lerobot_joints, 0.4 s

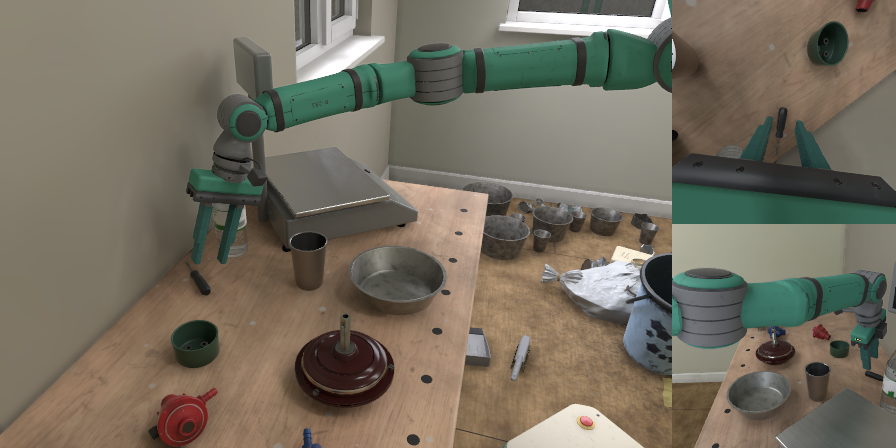R joints -43 82 -91 43 -92 65 -97, 398 796 77, -3 33 -94, -5 94 33, 42. Camera -455 1010 637, 75 -43 -50, -50 -87 1
{"j1.pos": -43.5, "j2.pos": 82.1, "j3.pos": -90.7, "j4.pos": 43.2, "j5.pos": -92.2, "j6.pos": 64.6, "j7.pos": -96.8, "grip.pos": 33}

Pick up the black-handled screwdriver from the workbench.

{"j1.pos": -43.8, "j2.pos": 81.3, "j3.pos": -90.7, "j4.pos": 42.0, "j5.pos": -92.4, "j6.pos": 63.2, "j7.pos": -97.9, "grip.pos": 33}
